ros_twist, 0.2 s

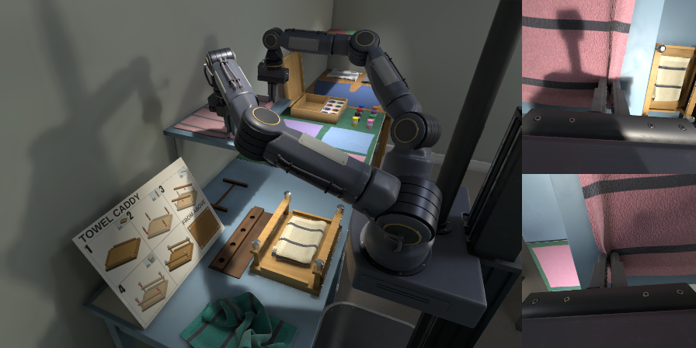R 584 -360 355, 0 0 -100, 100 0 0, 5. L 590 -35 357, 0 -18 -98, -100 1 0, 6. Base. Camera 125 781 794, 34 -77 -54, -91 -41 0

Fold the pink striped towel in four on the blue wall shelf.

right_twist: {linear: {x: 0.008, y: 0.001, z: 0.000}, angular: {x: 0.00, y: 0.00, z: 0.00}}
right_gripper: {position: 0.007}
left_twist: {linear: {x: 0.014, y: 0.001, z: 0.001}, angular: {x: 0.00, y: 0.00, z: 0.00}}
left_gripper: {position: 0.007}
cmd_vel: {linear: {x: 0.000, y: 0.000}, angular: {z: 0.00}}
